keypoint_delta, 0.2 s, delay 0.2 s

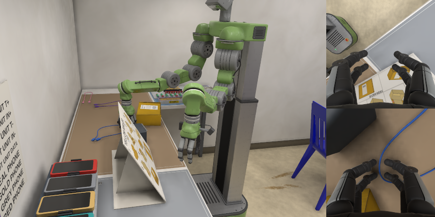R -199 650 1370, 1 100 0, -98 0 20, 16, tips 19 -16 147, 18 16 146, -18 16 146, -18 -16 146. L 120 529 876, 0 100 0, -43 0 -90, 59, tips 18 38 146, 18 -38 146, -18 -38 146, -18 38 147. Base. Camera 1464, 1 35 93, 100 -3 0

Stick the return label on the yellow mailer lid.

R501502500490499503507499499t500505500i500496500m500496500r500504500 L500500500498500496502500504t500500500i500500500m500500500r500500500 B500500500
